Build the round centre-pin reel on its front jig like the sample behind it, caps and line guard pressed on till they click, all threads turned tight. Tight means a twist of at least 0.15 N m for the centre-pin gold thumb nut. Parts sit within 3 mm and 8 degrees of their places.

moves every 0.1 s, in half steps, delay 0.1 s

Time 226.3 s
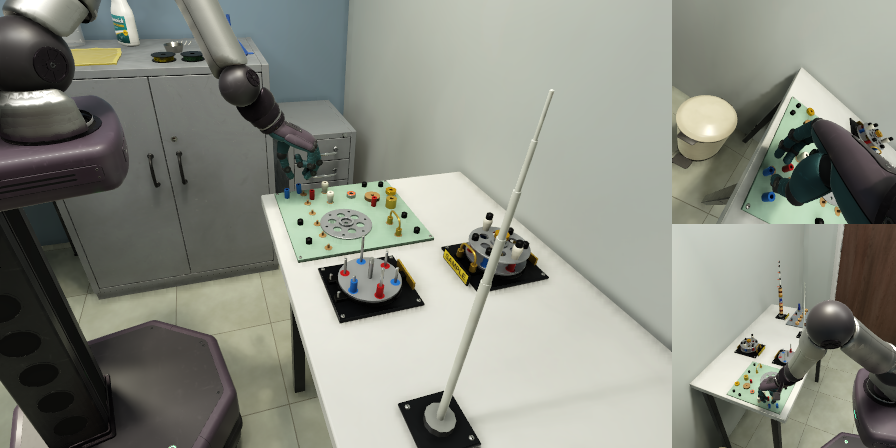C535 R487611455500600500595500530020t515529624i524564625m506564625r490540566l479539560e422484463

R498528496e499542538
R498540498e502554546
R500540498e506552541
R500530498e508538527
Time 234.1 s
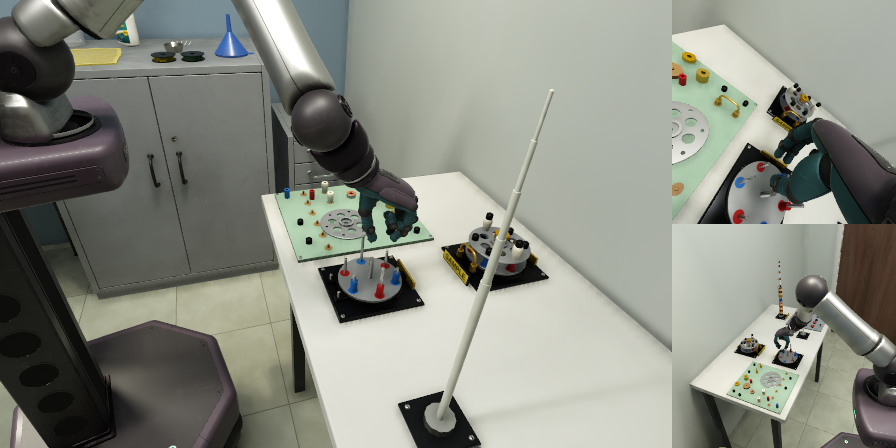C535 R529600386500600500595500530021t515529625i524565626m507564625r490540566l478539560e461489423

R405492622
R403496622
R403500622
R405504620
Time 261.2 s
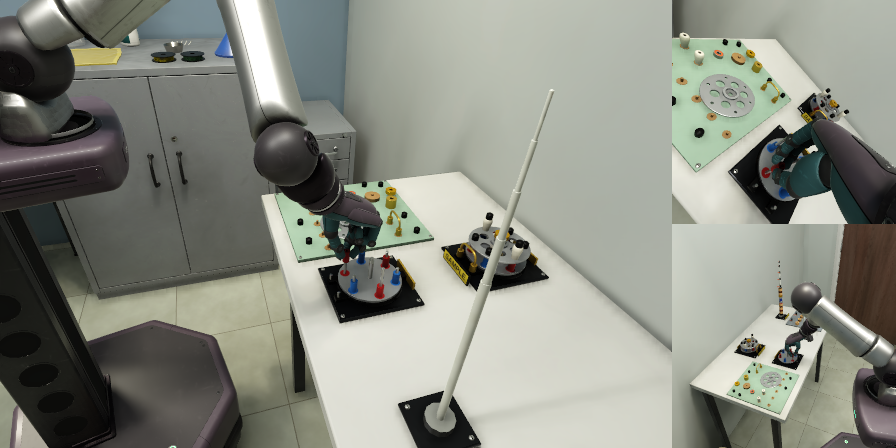C535 R514607382500600500582500558004t515537624i525555626m506556625r490541560l479541554e466497422

hold
R498512500
R498526500
R498538500
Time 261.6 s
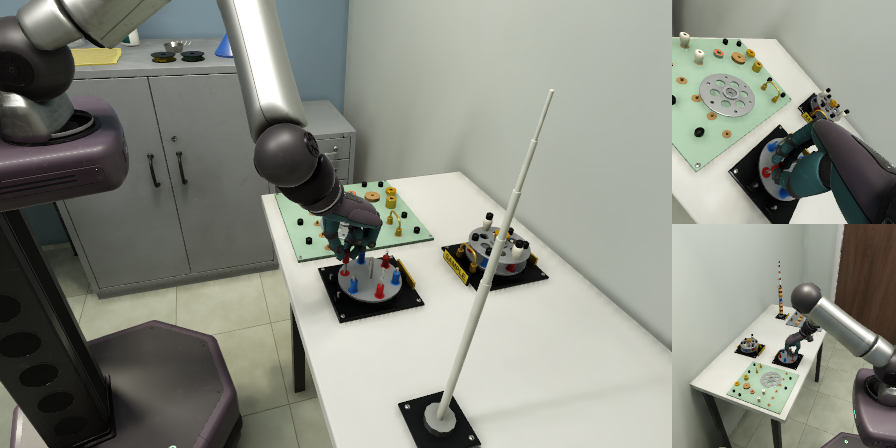C535 R514608382500600500582500558004t515537624i525555626m506556625r490541560l479541554e466497422

R498538500t501504499i499498499m500498499r500501499
R498528502t500502500i500499500m500499500r500500499
Rt500499500i500501500m500501500r500499500
Rt500497500i500503500m500504500r500500501
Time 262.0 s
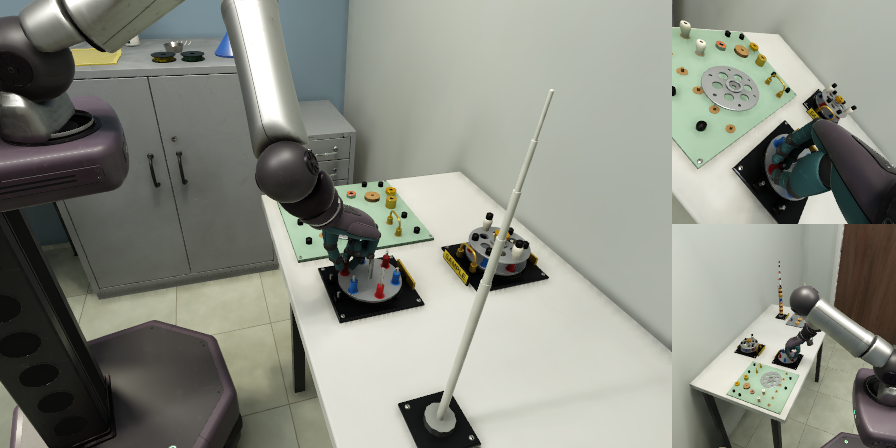C535 R514614382500600500582500558005t515536625i525555626m506556625r490541559l479541554e469501421

Rt500495500i500505500m500506500
R498500500t500493500i500510500m500508500r500500502l500499502
Rt500496500i499507500m500505500l500498503
Rr500500502
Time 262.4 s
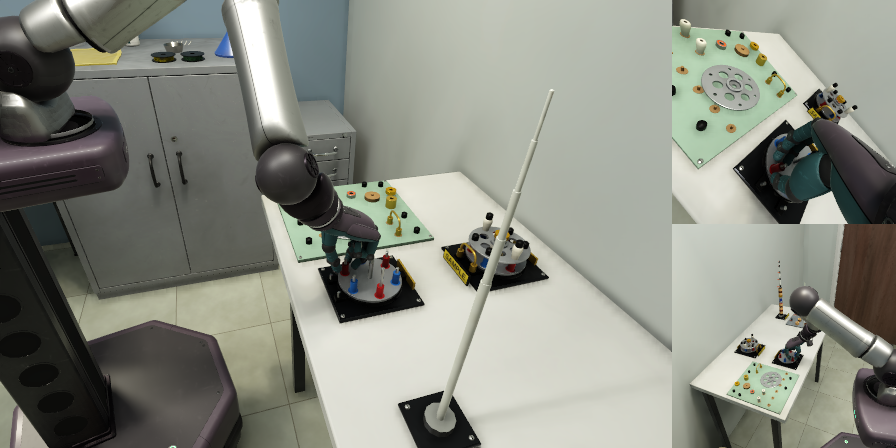C535 R514614382500600500582500558015t515531625i525560626m506562625r490541561l479540554e469501421

Rr500500502l501499503
Rr500500502
R500496500r500500502
R500478500r500500502l500500501
R500454500e483474513
R500418504r500499501e466452519
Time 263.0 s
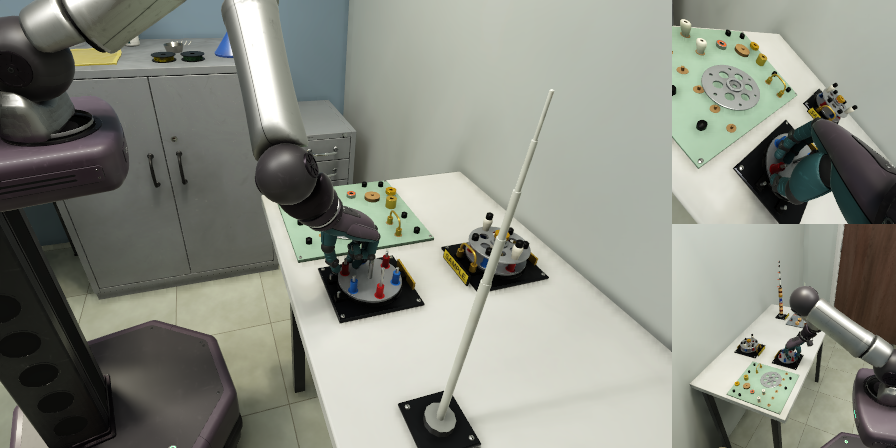C535 R513614382500600500582500558020t515529625i524564626m506564625r490541564l479539559e469501421

R503398512t500495500i500506500m500505500r500499501e453438528
R516408546t500493500i500507500m500507500e448442542
R533434583e451458556
R546464615e458478569
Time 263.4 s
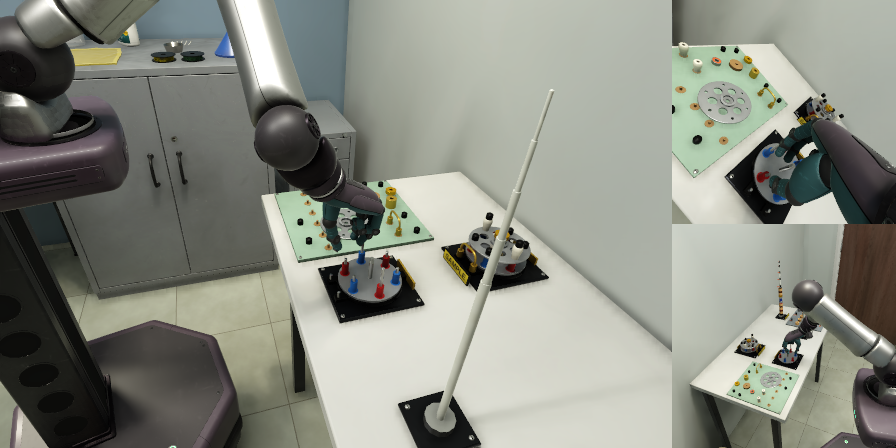C535 R514600384500600500582500558028t515525625i524569626m506569625r490540566l479539559e463493424

R553482629
R554494635
R554502635
R554508635e478518562
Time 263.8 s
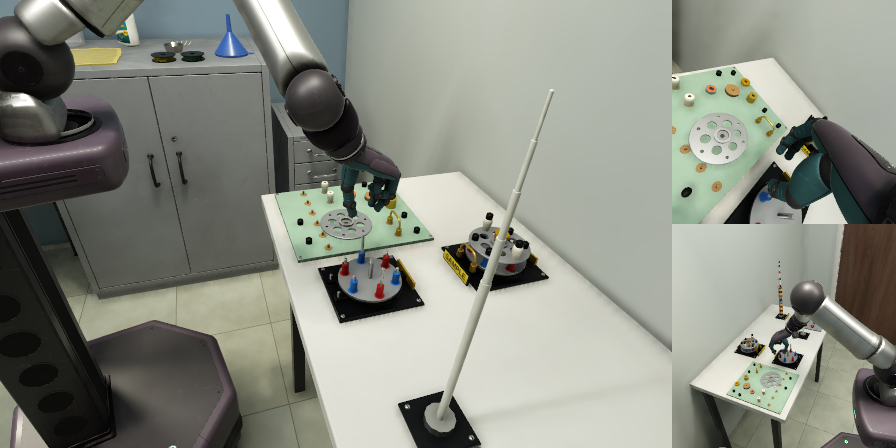C535 R522596402500600500582500558034t515523625i524571626m506571625r490540566l479539559e457490435

R556514635e485526561
R556520635e489534559
R554530633e495540556
R549544625e502550550
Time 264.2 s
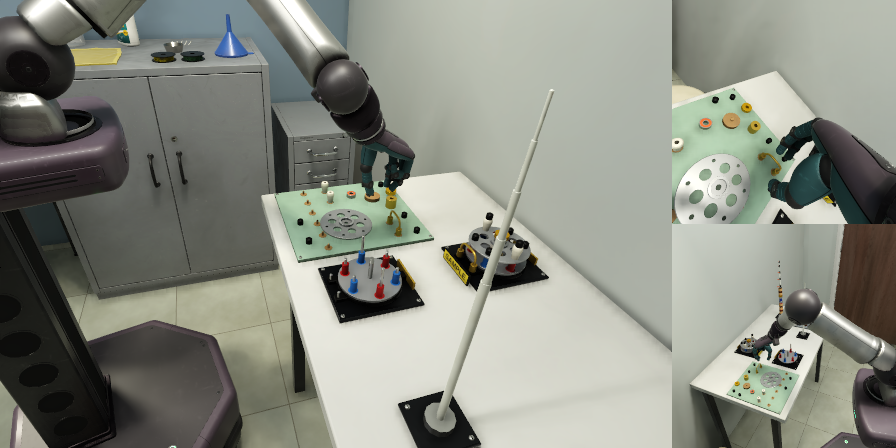C535 R531598423500600500582500558034t515523625i524571626m506571625r490540566l479539559e454493444

R544556612e510558543
R533562581e515556531
R520558552
R508542523
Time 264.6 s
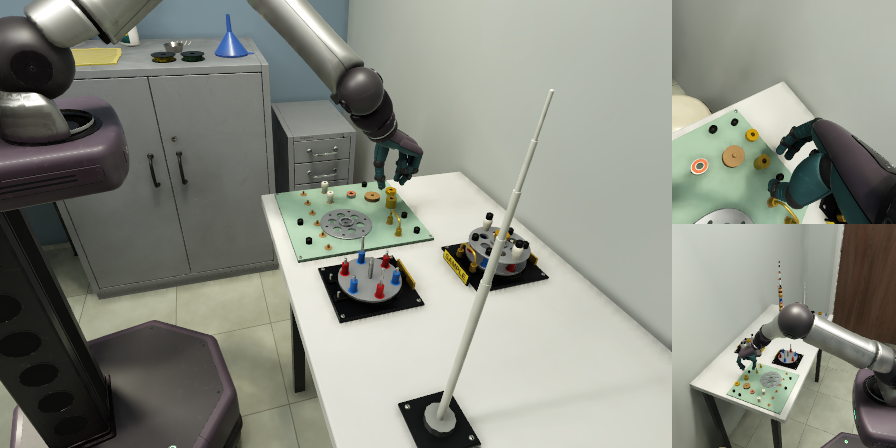C535 R539606441500600500582500558034t515523625i524571626m506571625r490540566l479539559e454501451

hold
hold
hold
hold
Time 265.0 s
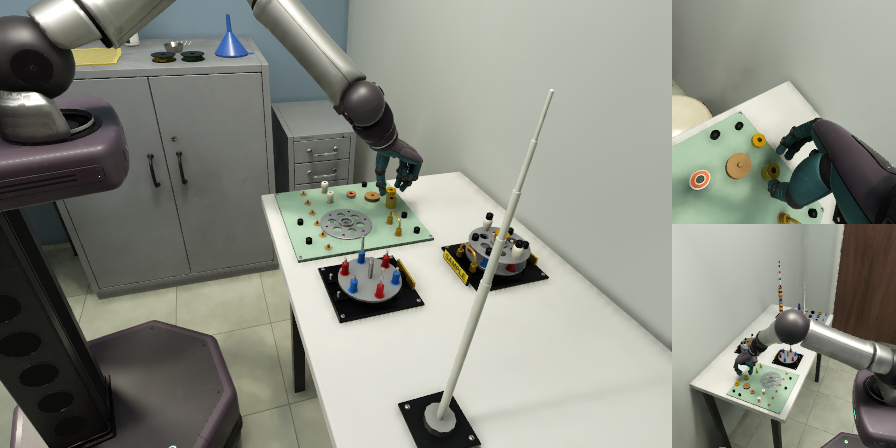C535 R540611444500600500582500558034t515522625i524571626m506571625r490540566l479539559e456504452

hold
hold
R500498498
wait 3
R500514496
R500528496
R500540496
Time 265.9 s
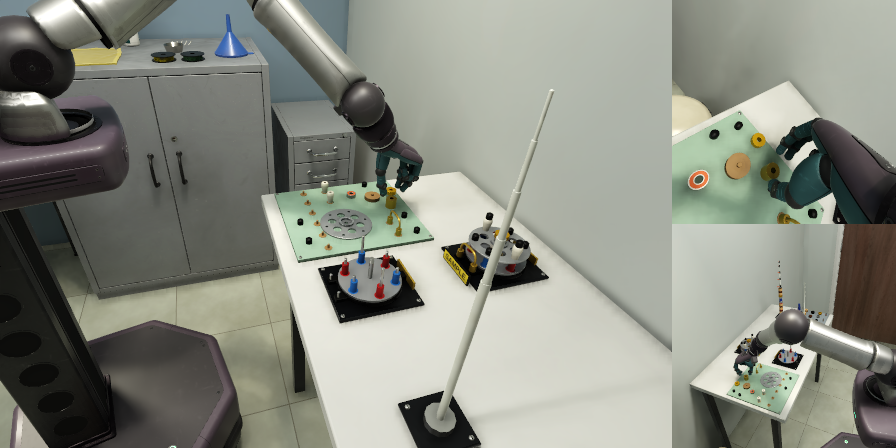C535 R540612444500600500582500558034t515522625i524571626m506571625r490540566l479539559e456505452

R500540498
R498528500
R498516500
hold
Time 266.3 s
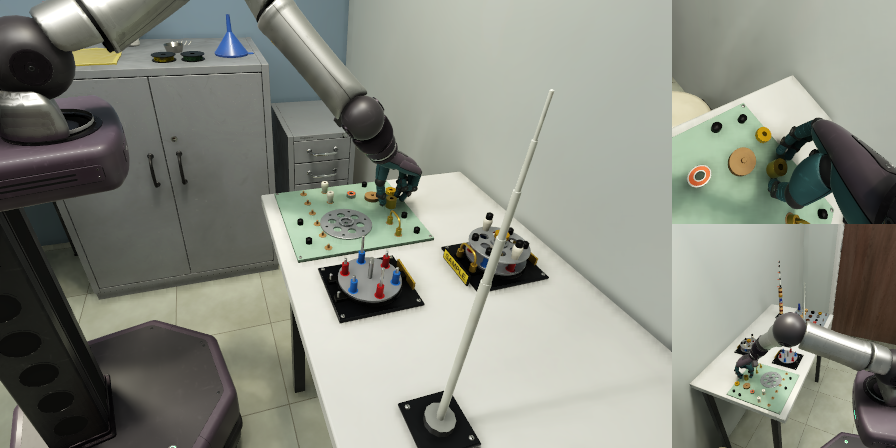C535 R540618444500600500582500558034t515522625i524571626m506571625r490540566l479539559e458508452

Rt500506500i500494500m500495500
hold
Rt500506500i500494500m500495500
Rt500505500i500494500m500495500
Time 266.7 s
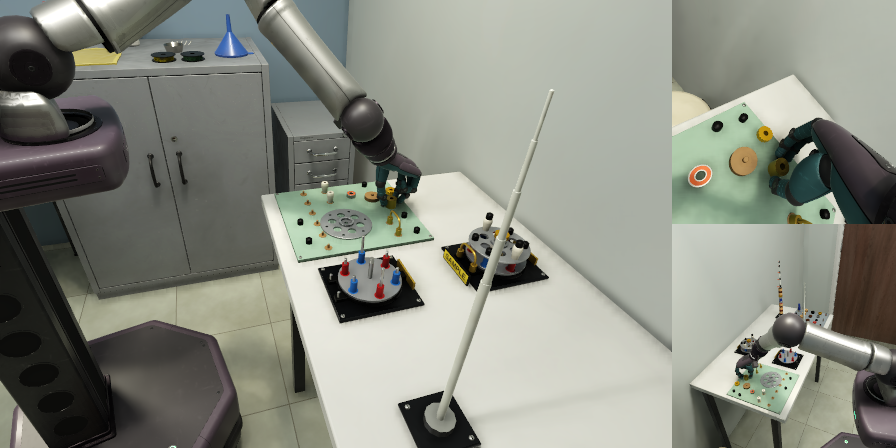C535 R540618444500600500582500558024t515527625i524566626m506567625r490540566l479539559e459509452

Rt500505500i500494500m500495500
Rt500502500i500496500m500495500
Rt500503499m500499499
Rt501508498i499496499m500498499r500501499l500501499
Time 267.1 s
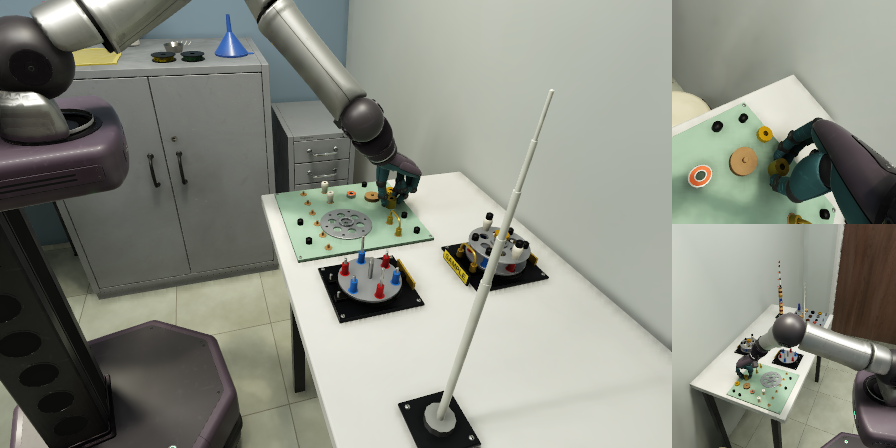C535 R540618444500600500582500558019t515529625i524562626m506563626r490540566l479539559e459509452

R498494498t501510497i499496498r500500497l501500497
R498476498t501510497i499495498m500496499l501500497
R499454492t501509498r500500497l501500497
R493428469500498500500r500500497l500500498e483458490
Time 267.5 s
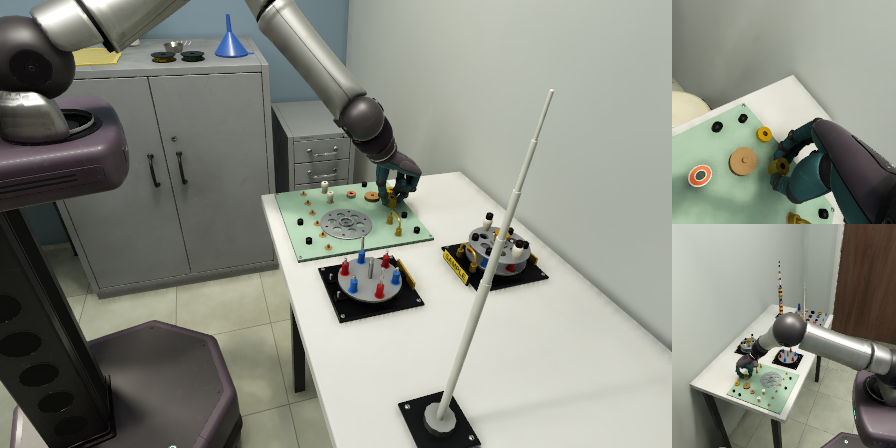C535 R540618444500600500582500558018t515531624i524562626m506564626r491540564l479539557e459508452

R485412440500496502500l500501498e484448478
R478414408r500500497l500501498e491446465
R472426383500494500500e500450452
R468444367e511460443
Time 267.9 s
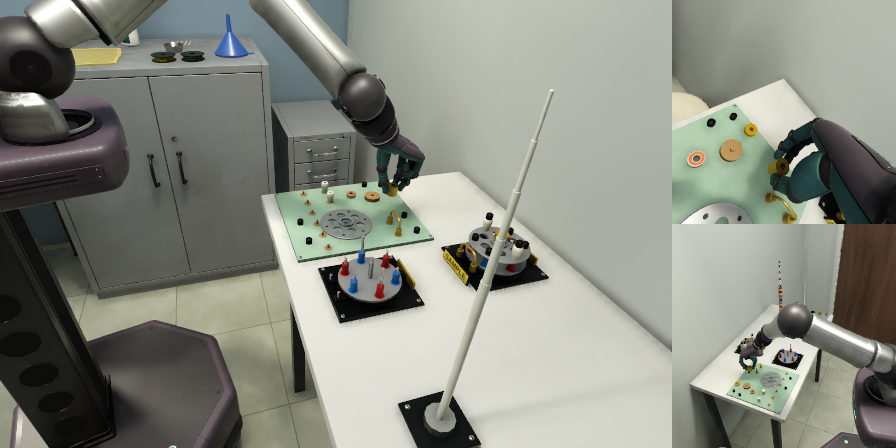C535 R539606437500600500581500559018t515530625i524562626m506563626r491540560l479540554e456501449

R464456358500494500500r499501499l500501499e518470437
R462468356e524480434
R463476354500494502500e528488428
R463486354r500501499e533496425
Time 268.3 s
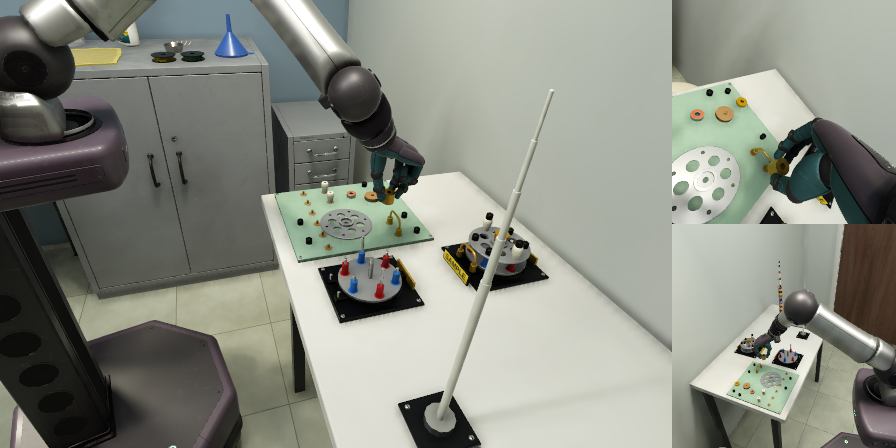C535 R534599416500600500579500561018t515530625i524562626m506563626r490541559l479541553e458495440

R463492354500494500500e535504421
R463502356500494500500e539514419
R466512364500494500500e539522419
R473524393e536528433
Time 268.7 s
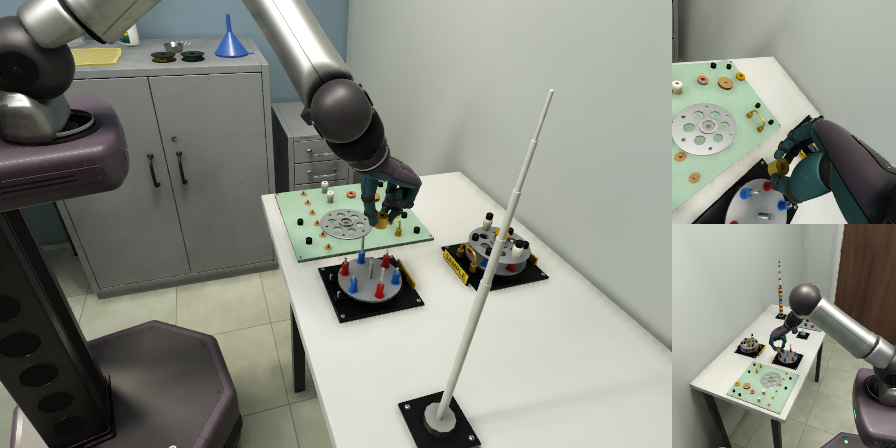C535 R528597394500600500577500563018t515530625i524562626m506563626r490542558l479541552e463495428

R480532428500496500500
R487528463
R493516483
hold
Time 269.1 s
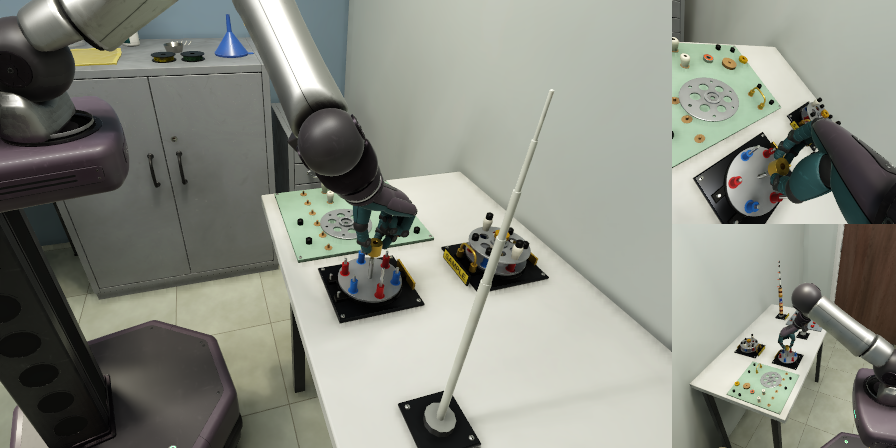C535 R525602380500600500576500565018t515530625i524562626m506563626r490542558l479541552e468499419

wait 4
R498498502
hold
hold
hold
R496502502
R496506502
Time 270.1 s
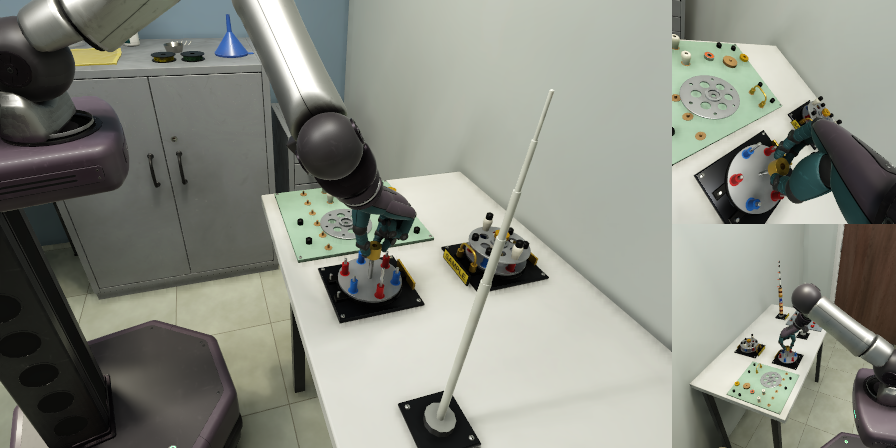C535 R525602379500600500576500565018t515530625i524562626m506563626r490542558l479541552e468499419

R496510502
R498510500
R498510500
R498508500
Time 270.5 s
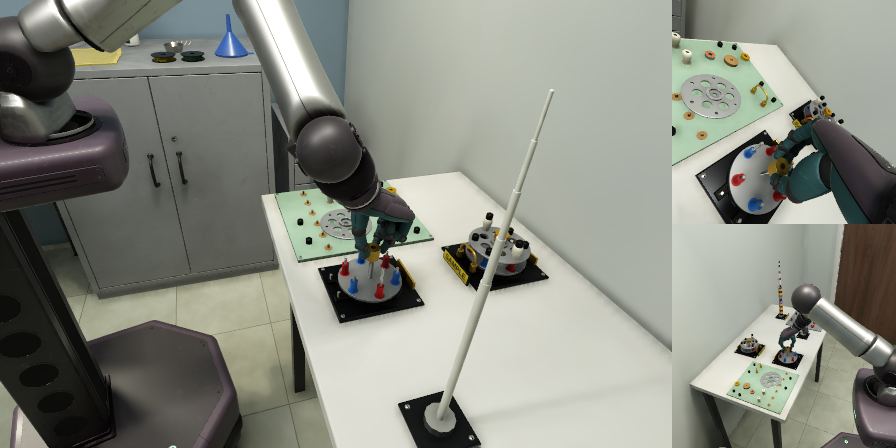C535 R524603380500600500576500565018t515530625i524562626m506563626r490542558l479541552e469500418

hold
R498502500
hold
hold
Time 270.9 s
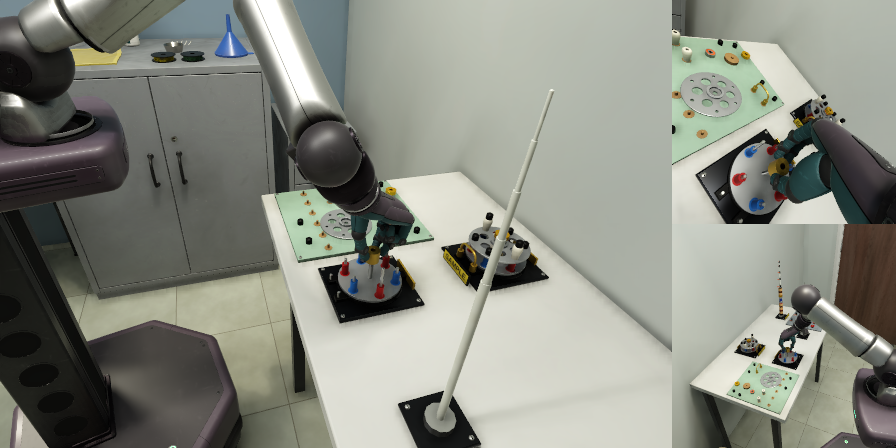C535 R524605380500600500576500565018t515530625i524562626m506563626r490542558l479541552e469500418

hold
R498518500
R498536500
R498552500
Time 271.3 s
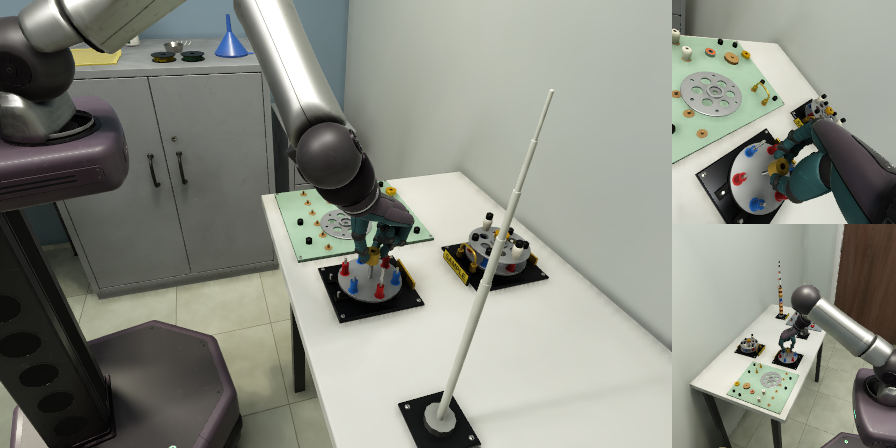C535 R524605380500600500576500565018t515530625i524562626m506563626r490542558l479541552e469501418

R498552500t501506498i500496499e519536494
R498538500t500502500i500499500m500499500e514528497
Rt500499500i500501500m500501500
Rt500497500i499503500m500503500
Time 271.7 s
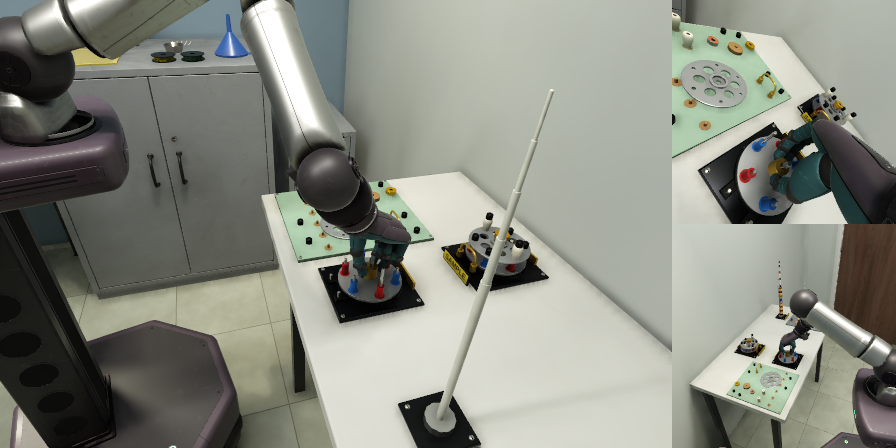C535 R524614380500600500576500565019t515529625i524563626m506563626r490542558l479541552e472506417

Rt500495500i500505500m500505500
Rt500493500i500508500m500507500r500500502l500499502
Rt500496500i500505500m500505500
Rm500502500r500499506l500499505
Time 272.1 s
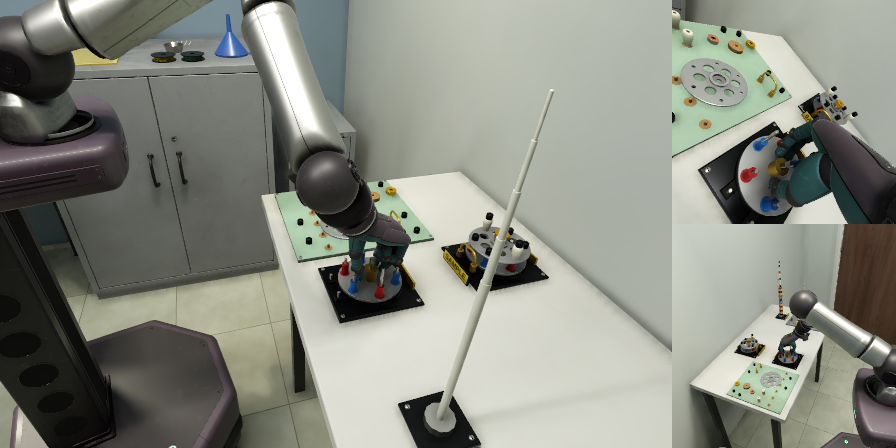C535 R524614380500600500576500565031t515524625i524569626m507570626r490541559l478540553e472506417

hold
Rr500499505l501499504
R498494500r500500502l500500502
R498476500r500500502
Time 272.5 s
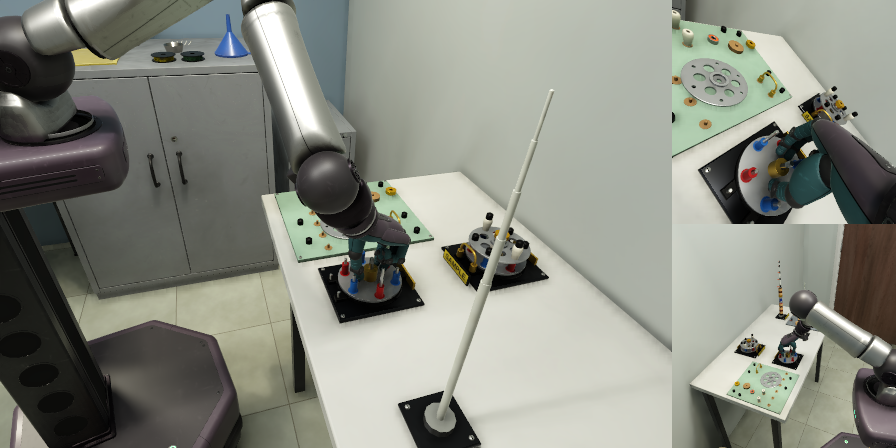C535 R524614380500600500576500565033t515523625i524570626m507571626r490540565l479539558e472506417

R498454500500502500500r500500501l500500501
R500436504500510500500
R501428506500520500500t500496500i500505500m500505500e469452527
R503440514500532500500t500485500i500515500m500515500e466456539
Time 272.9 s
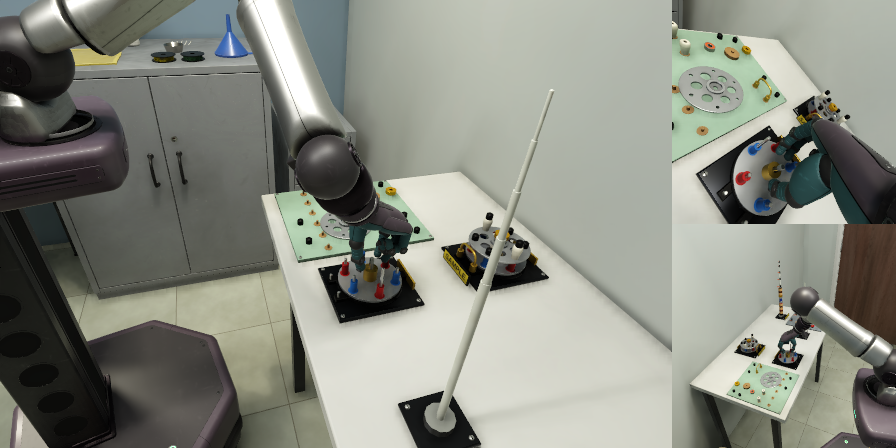C535 R524609380500600500576500564033t515523625i524570626m507571626r490540566l478539560e470503418

R506454521500542500500e466462547
R507470529500548500500e465468553
R511478535500552500500e465474557
R513484539500552500500e464478561
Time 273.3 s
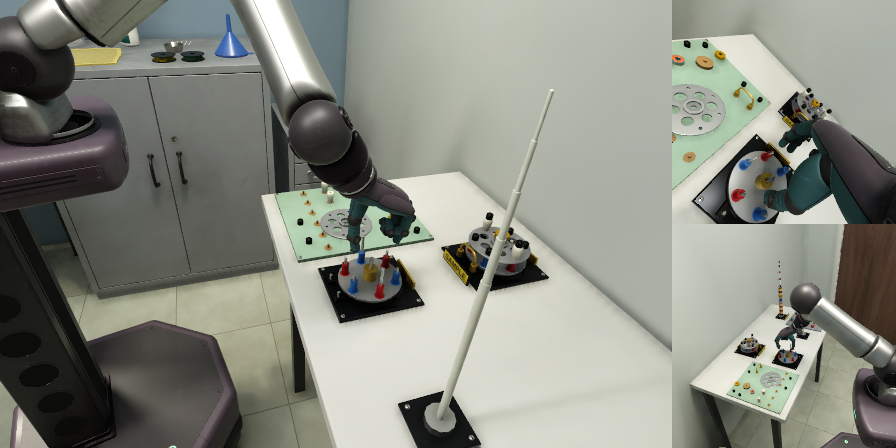C535 R526601383500600500589500545062t515509625i524585626m507585626r490540566l478539560e465496424

R512488541500554500500
R512490541500552500500
R514492543500552500500
R514494545500552498500
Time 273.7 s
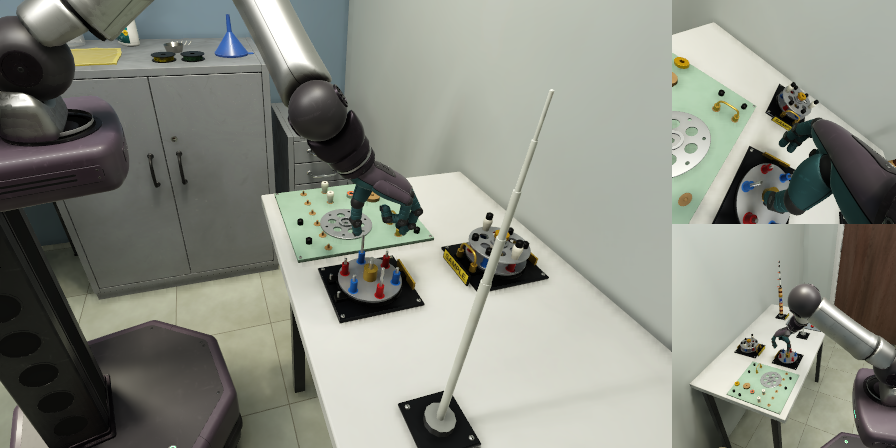C535 R528599389499600500598501518063t515508625i524585626m507585626r490540566l478539560e460493433

R516494546500552498500
R514498547498552500500
R514498545498552500500
R516500548498552500500e469512557
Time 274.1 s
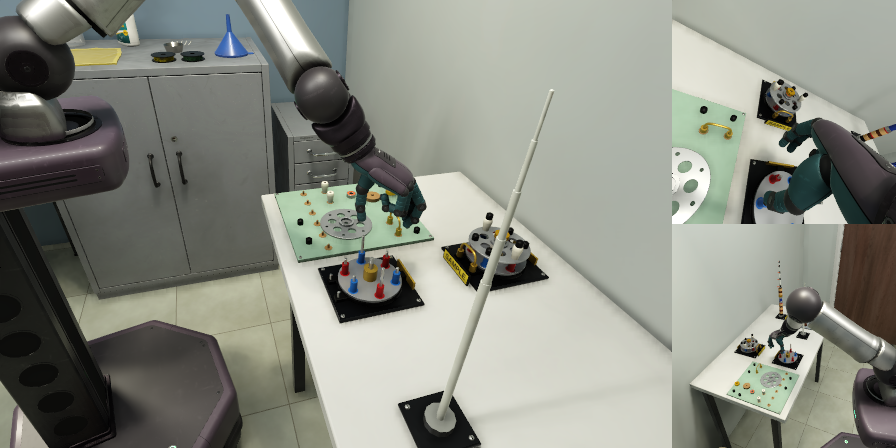C535 R530599397499600500600501490063t515508625i524585626m507585626r490540566l478539560e454491442

R516502546500554500500e472530570
R518504548500554500500e472558590
R518504546500554498500e470588608
R518506546500554498500e466614617
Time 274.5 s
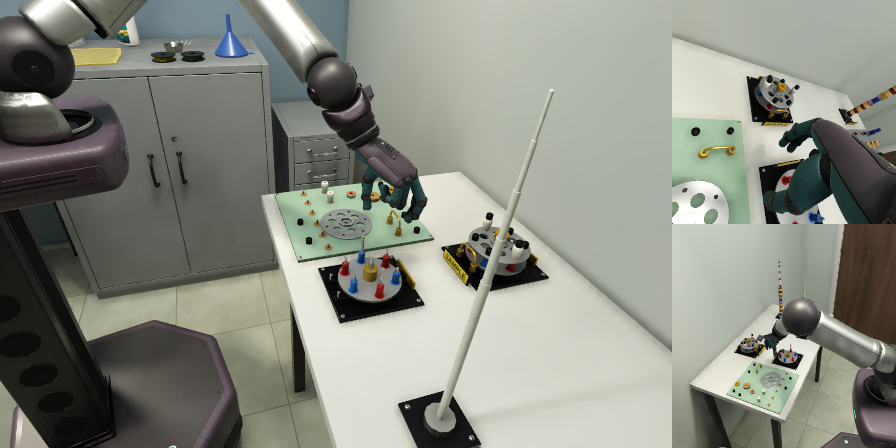C535 R533599404499600500593501463063t515508625i524585626m507585626r490540566l478539560e449495452

R516508546500554498500e464634613
R516510546500554498500
R514512545498554498500
R514514543498554500500
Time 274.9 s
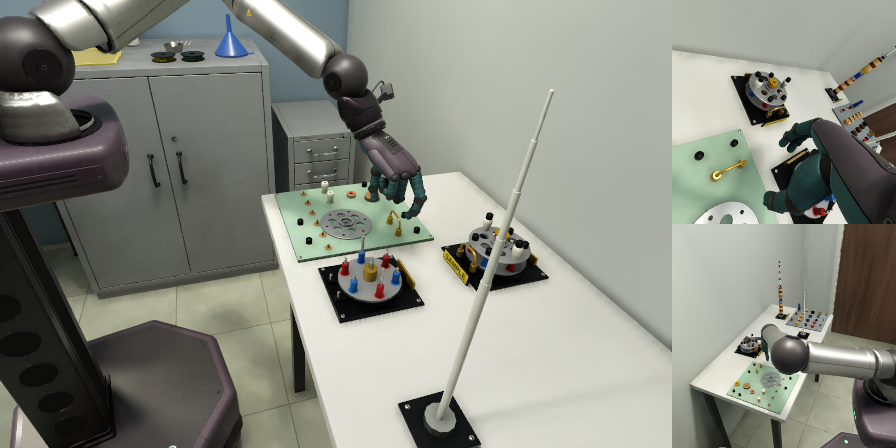C535 R535601410499600501581501442063t515508625i524585626m507585626r490540566l478539560e444513469

R514518541500554500500
R515524539500554500500
R513528535500554498500
R511534531500552500500
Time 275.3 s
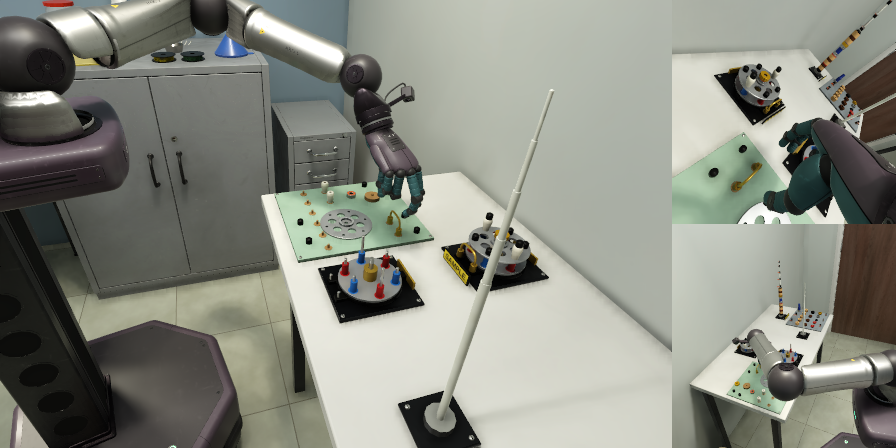C535 R538604418499600500558500419063t515508625i524585626m507585626r490540566l478539560e442531476

R510540527500550500500
R507542517500542500500e521562486
R503540508500532500500e515550487
R500528504
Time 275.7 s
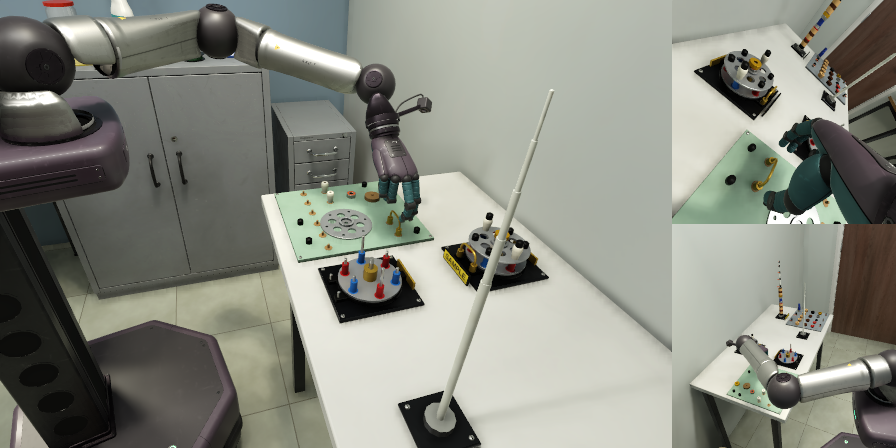C535 R540610422499600500536500407063t515508625i524585626m507585626r490540566l478539560e444542475

hold
hold
hold
hold
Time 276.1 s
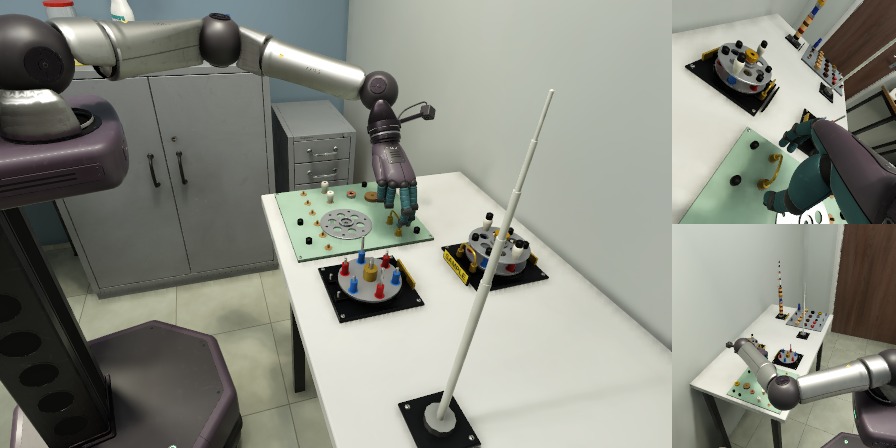C535 R540613423499600500531500405063t515508625i524585626m507585626r490540566l478539560e445546474

hold
hold
R500498496
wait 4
R498514498
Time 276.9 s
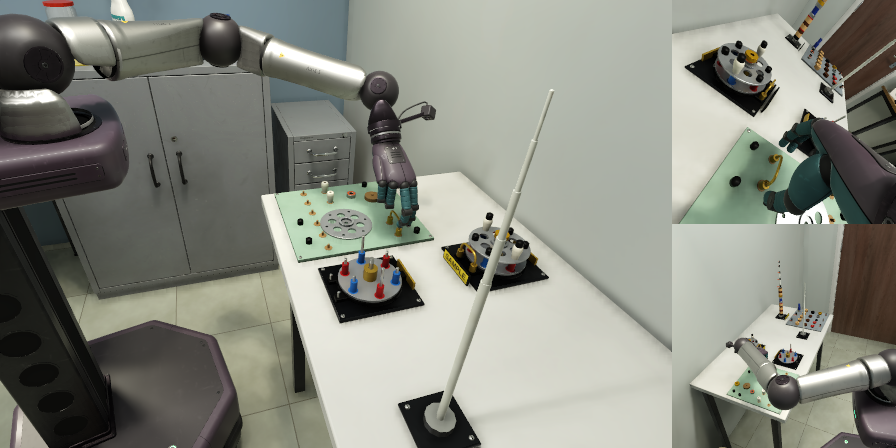C535 R540613422499600500531500405063t515508625i524585626m507585626r490540566l478539560e445546474

R498528498
R498540498500498498500
R498540498
R498530498
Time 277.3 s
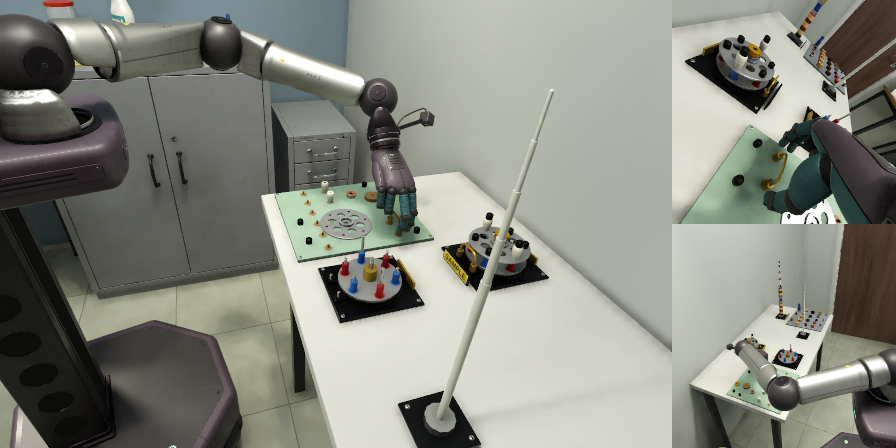C535 R540616422500600500531500405063t515508625i524585626m507585626r490540566l478539560e445547474

R498516498500500500500
hold
Rt500504500i500497500m500495500
hold
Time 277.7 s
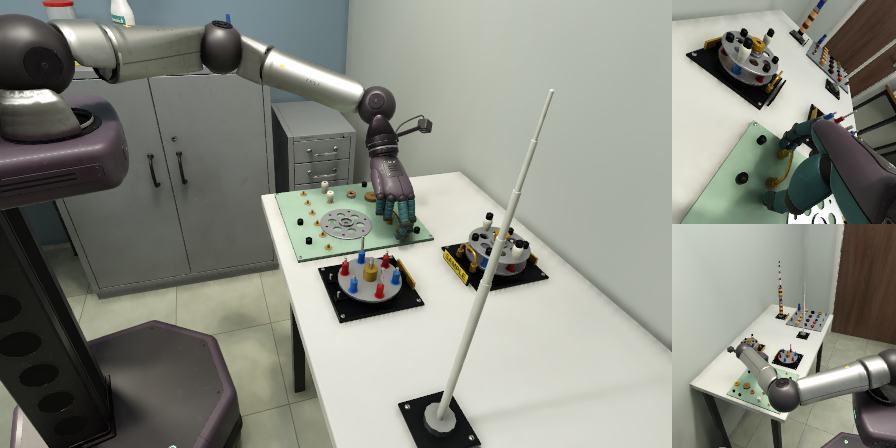C535 R540620422500600500531500405062t515508625i524585626m507585626r490540566l478539560e445549474

Rt500504500m500494500
Rt500503500i500496500m500494500
Rt500504500i500496500m500494500
Ri500495500m500494500
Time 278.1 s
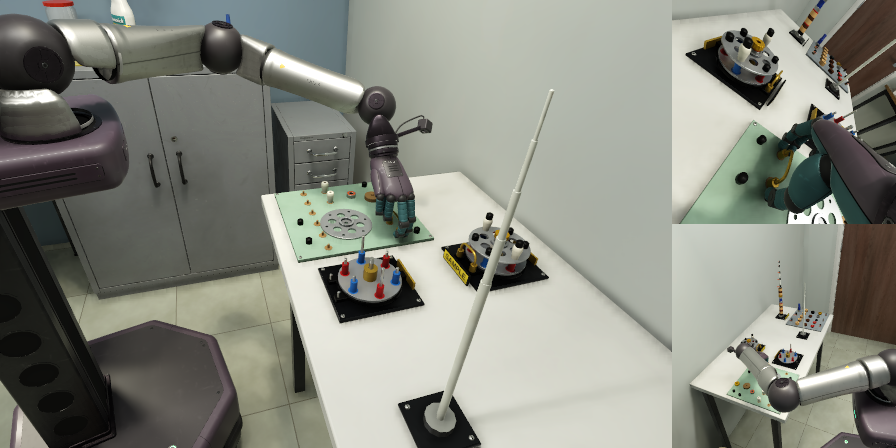C535 R540620422500600500531500405052t515512625i524581626m506578626r490540566l478539560e445549474

Rt500499499i500494499m500499499
Rt500500499i500499499m500498499
Rt500506500i500498500m500496499r500500499l501500499
Rt501509500i499498500m500495499r500500497l501500497
R500496500i499497500m500496499
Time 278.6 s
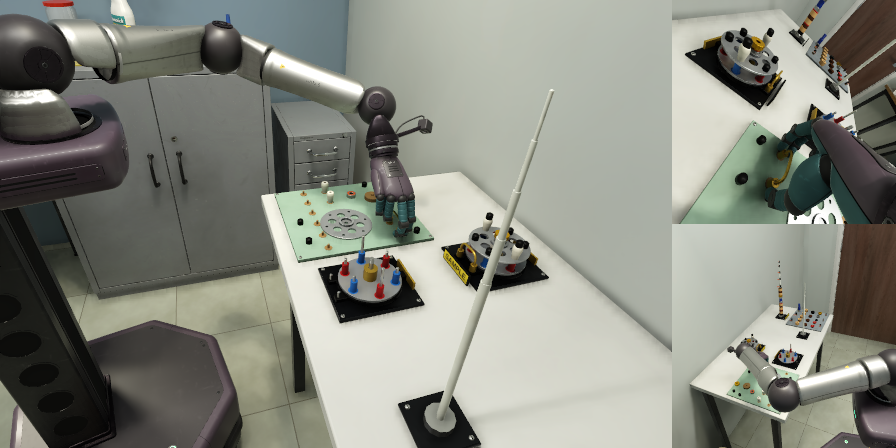C535 R540620422500600500531500405050t515512624i524578625m506576625r490540566l479539559e445549474

R500478498t500508499i499495499m500495499r500500497l501500497
R497454494r500500497l500500498e495478506
R486422479r500500497l500500498e491458509
R472402457r500500497l500500498e487446513
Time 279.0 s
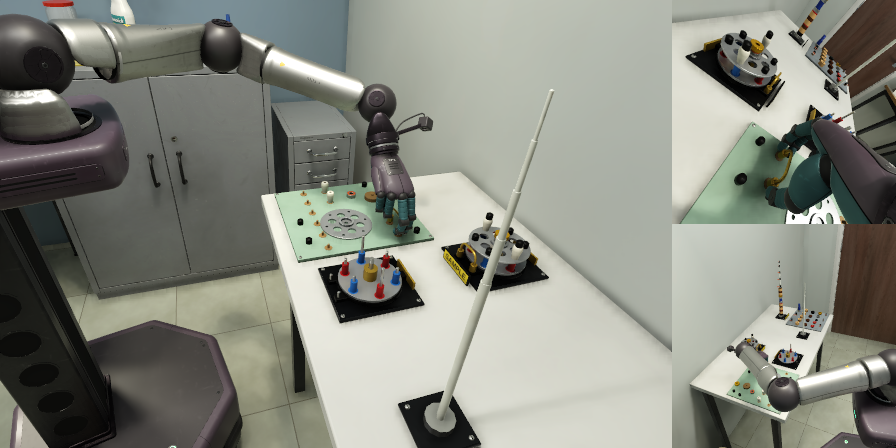C535 R540617422500600500531500405048t515514624i524577625m506575625r490540562l479539556e445548474

R456400430e483436513
R440418406i500497500r500501498l500501498e485436509
R429440389e488442505
R422458379e498444496
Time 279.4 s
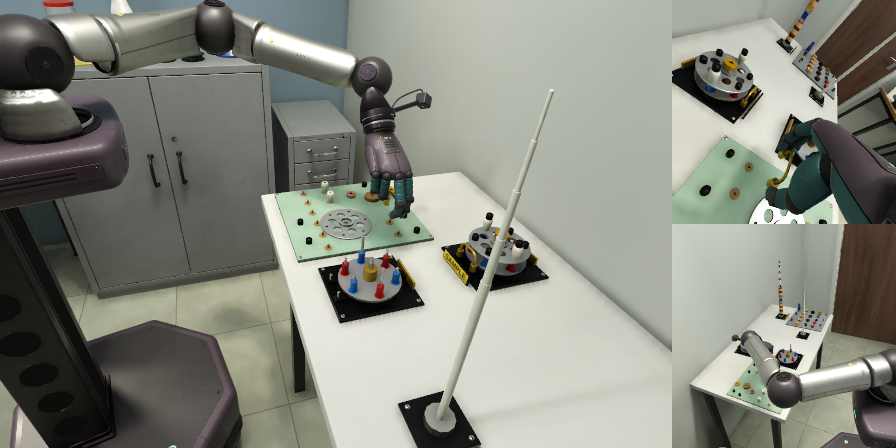C535 R536605416500600500531500405048t515513624i524577625m506575625r490540559l479539554e443539476

R419476374500502500500r499501499l500501499e505450490
R417490370e513458485
R417508372e524462476
R421524377e533468469
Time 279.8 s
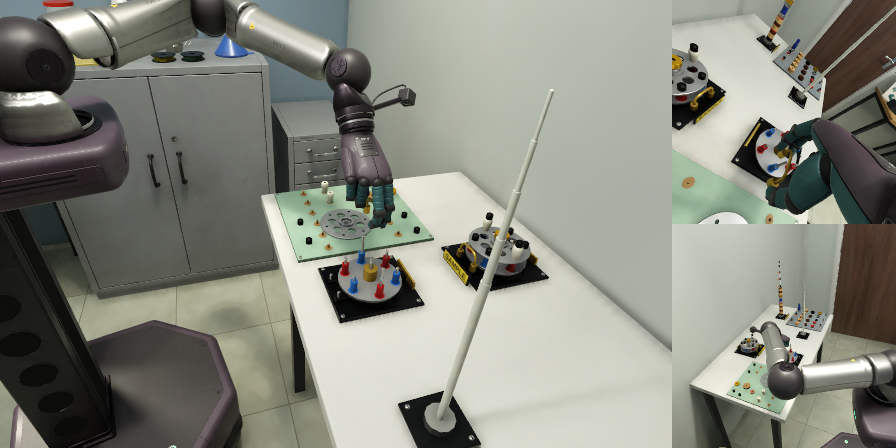C535 R523598395500600500531500405047t515514624i524578625m506574625r490541558l478541552e443530475

R431554396e539484465
R447578419e541506467
R466586449e537524473
R480578472e525532484
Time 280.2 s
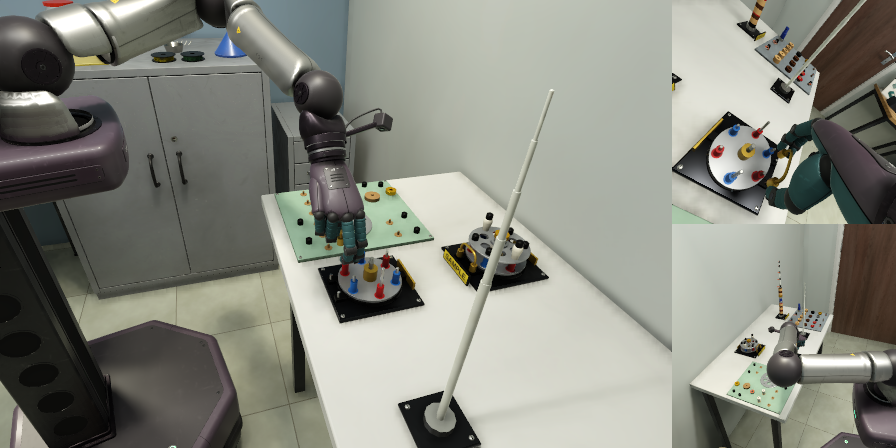C535 R512604378500600501531500405047t515514624i524578625m506574625r490542558l478541552e448526470

R491552489
R496528496
hold
hold
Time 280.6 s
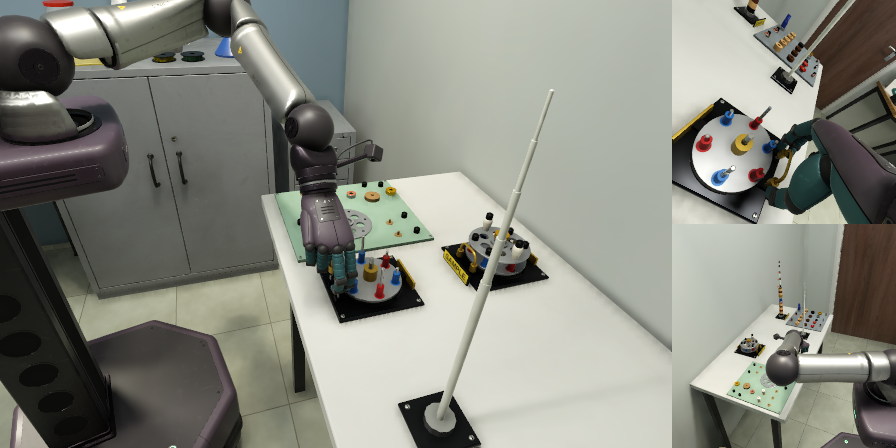C535 R509614375500600500531500405047t515514624i524578625m506574625r490542558l478541552e452530468

hold
hold
R498500500500502500500
R496502498500504500500
R496506496t502508499i499495499m500497499r500501499
